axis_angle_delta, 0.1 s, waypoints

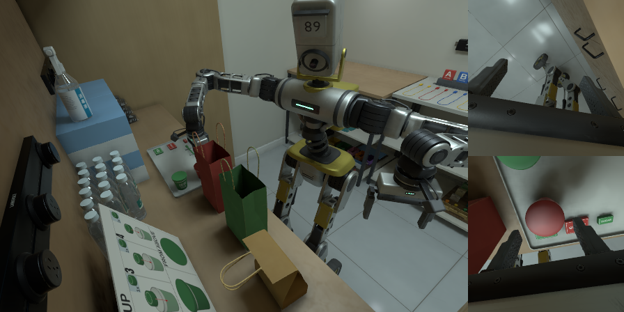R 417 -281 993, 0 0 -100, -16 -99 0, 78. L 291 395 1072, 0 0 -100, 50 -87 0, 110. Base. Camera 818 458 1574, -50 -65 -57, -74 66 -9

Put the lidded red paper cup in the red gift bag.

right position: 0.1 0.0 -2.6; rotation: -0.04 0.10 -0.99 0.5
left position: 0.1 0.0 0.0; rotation: -0.65 0.28 0.70 0.6
base: 0.0 0.0 0.0
